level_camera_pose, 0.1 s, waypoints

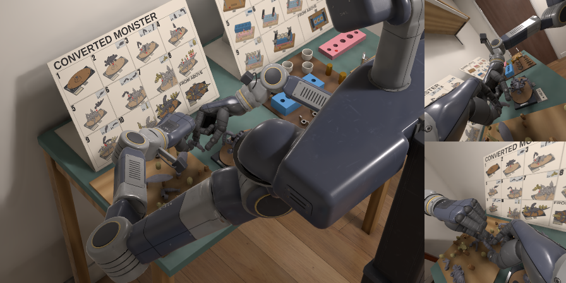R -6 1254 1160, -34 58 -74, -87 11 49, 7, tips 15 31 124, 15 62 126, 6 44 74, -10 40 65, -21 40 59. L -31 1237 1145, 29 89 35, -51 45 -73, 0, tips 14 -37 124, 16 -58 125, 7 -45 63, -10 -43 56, -22 -42 51. Base. Camera 1345, 1 73 68, 100 -1 0
R499814540466558426413511549007t500500500i500500500m500500500r500500500l500500500 L492809536529589535449545427000t500500500i500500500m500500500r500500500l500500500 B500500500

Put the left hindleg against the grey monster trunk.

R501810544466559426414512549007t500501500m500500501l500499501 L492809536528589535449545427000t502491497i501508497m500500501l501501501
